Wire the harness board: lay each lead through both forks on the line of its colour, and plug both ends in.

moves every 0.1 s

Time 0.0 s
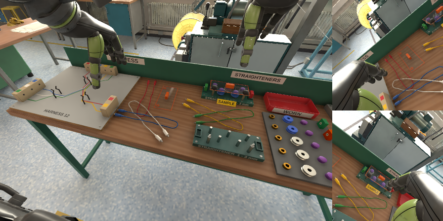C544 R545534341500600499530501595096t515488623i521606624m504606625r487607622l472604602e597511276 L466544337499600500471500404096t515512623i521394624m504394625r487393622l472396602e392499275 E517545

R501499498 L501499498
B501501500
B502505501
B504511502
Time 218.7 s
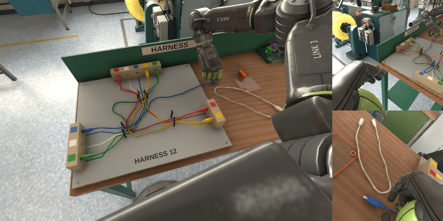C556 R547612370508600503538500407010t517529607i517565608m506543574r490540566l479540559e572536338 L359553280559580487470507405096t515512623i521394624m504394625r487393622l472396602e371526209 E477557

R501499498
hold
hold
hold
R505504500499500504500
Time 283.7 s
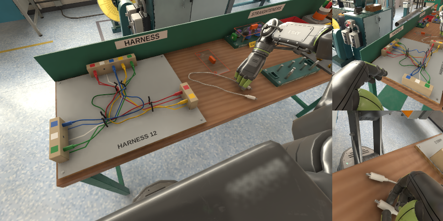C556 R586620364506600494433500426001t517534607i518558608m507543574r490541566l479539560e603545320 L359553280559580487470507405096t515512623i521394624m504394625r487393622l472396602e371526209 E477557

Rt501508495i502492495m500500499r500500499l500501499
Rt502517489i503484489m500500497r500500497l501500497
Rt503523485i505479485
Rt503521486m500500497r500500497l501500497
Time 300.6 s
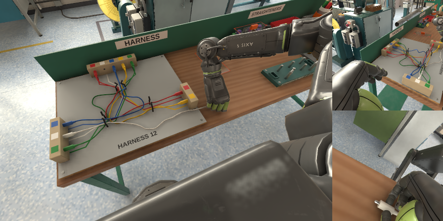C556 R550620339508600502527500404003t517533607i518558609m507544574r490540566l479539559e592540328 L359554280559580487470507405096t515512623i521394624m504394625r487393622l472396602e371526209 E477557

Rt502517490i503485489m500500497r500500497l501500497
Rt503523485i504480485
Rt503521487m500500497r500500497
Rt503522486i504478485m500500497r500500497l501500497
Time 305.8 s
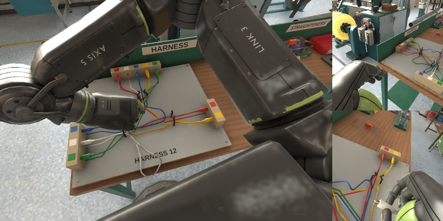C556 R475584307497597525599500511000t518536606i519556608m507545563r490543556l478542551e511520327 L360553281559580487470507405096t515512623i521394624m504394625r487393622l472396602e372526209 E477557

hold
hold
hold
hold
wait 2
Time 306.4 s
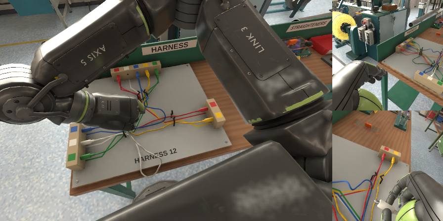C556 R475584307497597525599500511000t518536606i519556608m507545563r490543556l478542551e511520327 L360553281559580487470507405096t515512623i521394624m504394625r487393622l472396602e372526209 E477557

R500502504
R499506509500501501500
R498512516500501503500
R496516524500501504500
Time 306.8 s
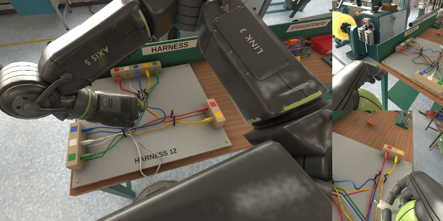C556 R474587311495597525599502510000t518536606i519556608m507545563r490543556l478542551e512523329 L360553281559580488470507405096t515512623i521394624m504394625r487393622l472396602e372526209 E477557

R497519531500501504500e507498503
R499521536500501504500e507487499
R503517539501499503500e510492502
R507514540501497501500
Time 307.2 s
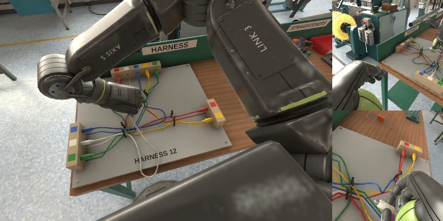C556 R473595324491596525599507509000t518536606i519556608m507545563r490543556l478542551e517521330 L360553281559580487470507405096t515512623i521394624m504394625r487393622l472396602e372526209 E477557

R509513540500493498500
R509511540501490496500
R507509537502489496500
R503508533501491497500
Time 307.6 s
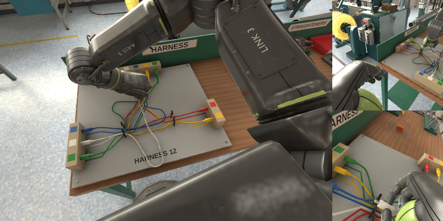C556 R476602344492597525597502523000t518536606i519556608m507545563r490543556l478542551e521524333 L360553281559580487470507405096t515512623i521394624m504394625r487393622l472396602e372526209 E477557

R499507528501495498500
R497506524501498499500t502521487i506478481
R496506521e497512502
R497507519
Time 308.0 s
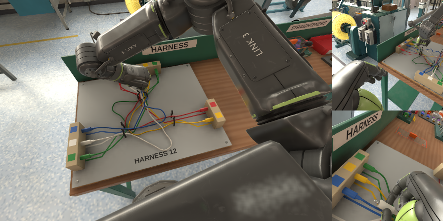C556 R475605355493597524596500527000t518536606i518556608m507545563r490543556l478542551e521528335 L360553280559580488470507405096t515512623i521394624m504394625r487393622l472396602e372526209 E477557

R497507516
R496507513500500501500
R494504509499500502500
R490501507498500503500
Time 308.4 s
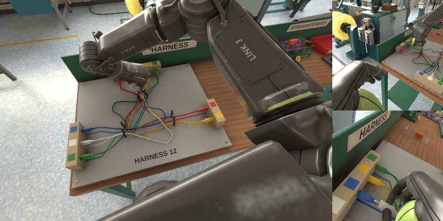C556 R473608361493597524596501527000t518536606i518556608m507545563r490543556l478542551e520532335 L360553280559580487470507405096t515512623i521394624m504394625r487393622l472396602e372526209 E477557

R486499504496500504500
R484498502495499505500
R485499501495499505500
R489503501496499504500
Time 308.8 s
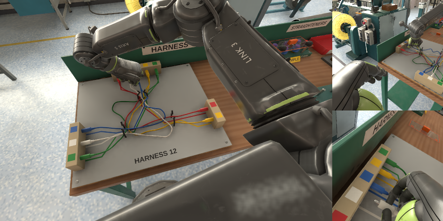C556 R465608363486598517596509528000t518536606i518556608m507545563r490543556l478542551e517534334 L360553280559580487470507405096t515512623i521394624m504394625r487393622l472396602e372526209 E477557

R494504500
R497503500
R500501500
hold
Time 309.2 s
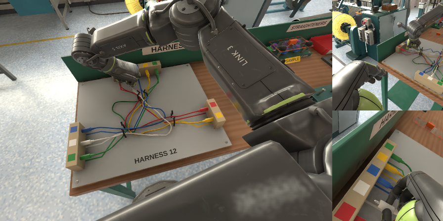C556 R463610363484598515595511528000t518536606i518556608m507545563r490543556l478542551e516535334 L360553280559580487470507405096t515512623i521394624m504394625r487393622l472396602e372526209 E477557

hold
hold
hold
R501500502
R500501505
